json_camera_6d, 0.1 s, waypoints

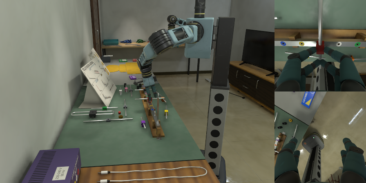R 284 -379 1902, 1 95 33, 79 -20 57, 112, tips 19 -66 131, 19 66 131, -19 66 131, -19 -66 131. L 93 32 1383, 25 91 33, -8 -32 95, 14, tips 19 15 130, 19 -15 131, -19 -6 127, -19 6 127. Base. Camera 579, -1 -94 -33
{"right": {"position": [0.284, -0.379, 1.902], "rotation": [-0.607, -0.255, 0.753, 0.795, -0.205, 0.572], "gripper": 0.112, "thumb": [0.019, -0.066, 0.131], "index": [0.019, 0.066, 0.131], "middle": [-0.019, 0.066, 0.131], "ring": [-0.019, -0.066, 0.131]}, "left": {"position": [0.093, 0.032, 1.383], "rotation": [-0.965, 0.263, 0.005, -0.082, -0.316, 0.945], "gripper": 0.014, "thumb": [0.019, 0.015, 0.130], "index": [0.019, -0.015, 0.131], "middle": [-0.019, -0.006, 0.127], "ring": [-0.019, 0.006, 0.127]}, "base": [0.000, 0.000, 0.000]}

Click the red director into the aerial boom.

{"right": {"position": [0.284, -0.379, 1.902], "rotation": [-0.608, -0.249, 0.754, 0.794, -0.206, 0.572], "gripper": 0.112, "thumb": [0.019, -0.066, 0.131], "index": [0.019, 0.066, 0.131], "middle": [-0.019, 0.066, 0.131], "ring": [-0.019, -0.066, 0.131]}, "left": {"position": [0.094, 0.042, 1.386], "rotation": [-0.965, 0.264, 0.003, -0.083, -0.313, 0.946], "gripper": 0.000, "thumb": [0.019, 0.000, 0.124], "index": [0.020, 0.010, 0.119], "middle": [-0.019, 0.007, 0.121], "ring": [-0.019, -0.007, 0.121]}, "base": [0.000, 0.000, 0.000]}
